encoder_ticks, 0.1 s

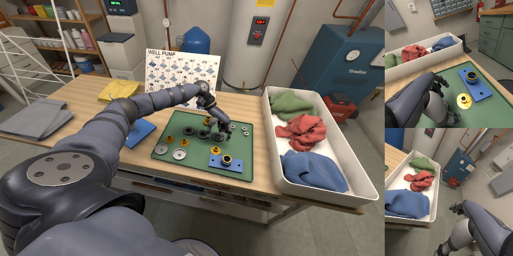R joints -21 123 22 116 89 -47 49, 516 -325 274, 0 0 -100, 100 0 0, 96, tips 15 -12 123, 21 106 124, 4 106 125, -13 107 122, -28 104 102. L joints 60 46 -64 75 110 -74 -42, 533 206 64, -35 -15 -93, -39 92 0, 46, tips 15 -5 125, 15 -88 126, 7 -44 74, -10 -41 66, -22 -39 60. Torso joints 714. Base. Head 36 47. Camera 115 47 585, 55 40 -73, 59 -81 0
1809,3448,2296,3369,3061,1517,2606,96,15,-12,123,21,106,124,4,106,125,-13,107,122,-28,104,102,2726,2570,1319,2900,3301,1204,1574,46,15,-5,125,15,-88,126,7,-44,74,-10,-41,66,-22,-39,60,714,0,0,2048,2457,2584

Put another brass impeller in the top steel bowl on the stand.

1809,3448,2296,3369,3061,1517,2606,96,15,-12,123,21,106,124,4,106,125,-13,107,122,-28,104,102,2720,2573,1319,2909,3299,1210,1577,43,15,-9,125,15,-85,126,7,-44,74,-10,-41,66,-22,-39,60,714,0,0,2048,2456,2584
